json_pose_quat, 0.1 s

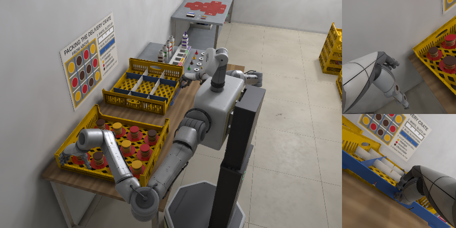R 480 -558 837, 43 8 -90, 89 15 43, 0, tips 17 42 134, 25 57 135, 6 57 135, -11 45 63. L 506 521 1031, 0 0 -100, -99 -17 0, 104, tips 9 10 133, 25 -112 135, 6 -113 135, -11 -113 131. Base. Camera -248 1103 2032, 34 -70 -63, -89 -46 2
{"right": {"position": [0.480, -0.558, 0.837], "rotation": [0.142, 0.628, 0.746, 0.171], "gripper": 0.000, "thumb": [0.017, 0.042, 0.134], "index": [0.025, 0.057, 0.135], "middle": [0.006, 0.057, 0.135], "ring": [-0.011, 0.045, 0.063]}, "left": {"position": [0.506, 0.521, 1.031], "rotation": [0.000, 0.765, -0.644, -0.001], "gripper": 0.104, "thumb": [0.009, 0.010, 0.133], "index": [0.025, -0.112, 0.135], "middle": [0.006, -0.113, 0.135], "ring": [-0.011, -0.113, 0.131]}, "base": [0.000, 0.000, 0.000]}

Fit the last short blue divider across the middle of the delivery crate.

{"right": {"position": [0.481, -0.558, 0.888], "gripper": 0.001, "thumb": [0.017, 0.057, 0.129], "index": [0.024, 0.050, 0.133], "middle": [0.006, 0.052, 0.132], "ring": [-0.011, 0.046, 0.061]}, "left": {"rotation": [0.001, 0.765, -0.644, 0.000]}}
